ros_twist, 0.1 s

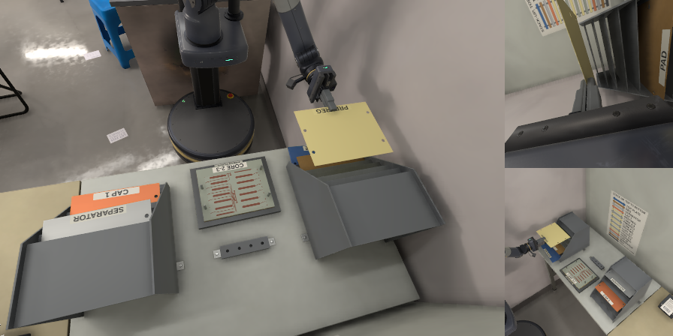R 633 311 249, 100 1 1, 1 0 -100, 0. Base. Camera 1041 -71 798, -42 17 -89, 22 97 8

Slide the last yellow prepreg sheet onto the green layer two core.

twist: {linear: {x: 0.033, y: -0.240, z: 0.004}, angular: {x: 0.00, y: 0.00, z: 0.00}}
gripper: {position: 0.000}
cmd_vel: {linear: {x: 0.000, y: 0.000}, angular: {z: 0.00}}
